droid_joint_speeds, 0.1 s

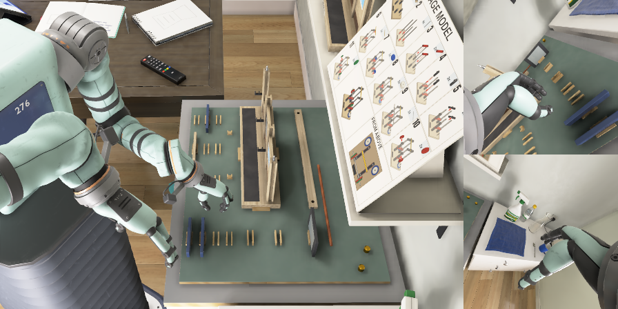R joints 120 55 -88 117 -124 91 -117, 430 -55 453, 0 0 -100, 100 0 0, 81, tips 13 -10 103, 18 89 104, 3 90 105. L joints -8 13 -15 127 17 -108 81, 343 256 96, 0 0 -100, -84 -54 0, 22, tips 13 -22 104, 18 -57 106, 3 -57 106. Torso joints 339. Base. Camera 746 -316 1106, -34 56 -76, 85 53 0

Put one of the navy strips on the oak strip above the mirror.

[-0.02, -0.02, -0.01, 0.00, -0.02, -0.01, 0.02, 0.00, 0.000, 0.000, 0.000, 0.000, 0.000, 0.000, 0.000, 0.000, 0.000, 0.11, 0.12, -0.65, -0.44, -0.39, 0.13, 0.66, 0.72, 0.000, 0.000, 0.000, 0.000, 0.000, 0.000, 0.000, 0.000, 0.000, 0.008, 0.000, 0.000, 0.00]
